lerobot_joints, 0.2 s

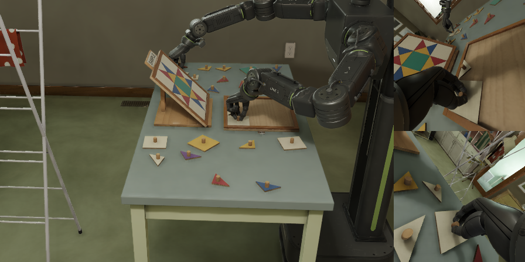R joints 85 37 -105 52 104 -36 -9, 699 -284 21, 0 0 -100, 94 34 0, 5, tips 13 30 105, 20 49 105, 5 48 105, -8 34 54, -18 33 49. L joints 57 62 -72 122 61 -52 16, 452 154 29, 0 0 -100, -69 72 0, 6, tips 12 -28 104, 20 -45 106, 5 -48 105, -8 -34 53, -18 -33 48. Torso joints 648. Base. Camera 540 1665 797, 3 -88 -48, -100 -4 0
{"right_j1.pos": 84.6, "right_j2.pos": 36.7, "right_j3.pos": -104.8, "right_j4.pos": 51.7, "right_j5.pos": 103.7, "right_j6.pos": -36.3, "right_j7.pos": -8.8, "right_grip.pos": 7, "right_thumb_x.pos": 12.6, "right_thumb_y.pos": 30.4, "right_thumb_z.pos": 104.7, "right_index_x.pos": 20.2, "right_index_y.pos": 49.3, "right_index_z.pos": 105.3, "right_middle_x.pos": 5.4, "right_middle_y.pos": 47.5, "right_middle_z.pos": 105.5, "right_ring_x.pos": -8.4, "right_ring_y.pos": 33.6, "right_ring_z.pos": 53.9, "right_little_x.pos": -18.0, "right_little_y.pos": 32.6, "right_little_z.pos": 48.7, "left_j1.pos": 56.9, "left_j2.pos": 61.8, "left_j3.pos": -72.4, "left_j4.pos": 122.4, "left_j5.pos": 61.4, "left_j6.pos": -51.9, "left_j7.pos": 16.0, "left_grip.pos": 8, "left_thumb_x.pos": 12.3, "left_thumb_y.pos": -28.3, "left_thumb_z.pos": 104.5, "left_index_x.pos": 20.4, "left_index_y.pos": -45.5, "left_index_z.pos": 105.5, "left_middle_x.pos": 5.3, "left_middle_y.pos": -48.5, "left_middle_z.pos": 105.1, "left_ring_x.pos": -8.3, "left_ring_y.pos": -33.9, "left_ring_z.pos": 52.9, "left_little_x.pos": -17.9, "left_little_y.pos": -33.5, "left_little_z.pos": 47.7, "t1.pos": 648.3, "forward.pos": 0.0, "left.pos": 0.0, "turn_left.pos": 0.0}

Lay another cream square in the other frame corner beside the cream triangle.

{"right_j1.pos": 84.6, "right_j2.pos": 36.7, "right_j3.pos": -104.8, "right_j4.pos": 51.6, "right_j5.pos": 103.7, "right_j6.pos": -36.3, "right_j7.pos": -8.8, "right_grip.pos": 0, "right_thumb_x.pos": 13.2, "right_thumb_y.pos": 34.9, "right_thumb_z.pos": 103.5, "right_index_x.pos": 19.8, "right_index_y.pos": 47.6, "right_index_z.pos": 104.7, "right_middle_x.pos": 5.4, "right_middle_y.pos": 45.4, "right_middle_z.pos": 105.3, "right_ring_x.pos": -8.4, "right_ring_y.pos": 33.7, "right_ring_z.pos": 53.4, "right_little_x.pos": -17.8, "right_little_y.pos": 32.6, "right_little_z.pos": 48.3, "left_j1.pos": 56.8, "left_j2.pos": 61.7, "left_j3.pos": -72.4, "left_j4.pos": 122.3, "left_j5.pos": 61.4, "left_j6.pos": -51.8, "left_j7.pos": 15.9, "left_grip.pos": 2, "left_thumb_x.pos": 12.6, "left_thumb_y.pos": -30.6, "left_thumb_z.pos": 104.0, "left_index_x.pos": 19.3, "left_index_y.pos": -43.5, "left_index_z.pos": 105.1, "left_middle_x.pos": 5.2, "left_middle_y.pos": -47.4, "left_middle_z.pos": 104.8, "left_ring_x.pos": -8.4, "left_ring_y.pos": -34.0, "left_ring_z.pos": 53.7, "left_little_x.pos": -17.6, "left_little_y.pos": -33.5, "left_little_z.pos": 47.5, "t1.pos": 648.3, "forward.pos": -0.1, "left.pos": 0.0, "turn_left.pos": 0.0}
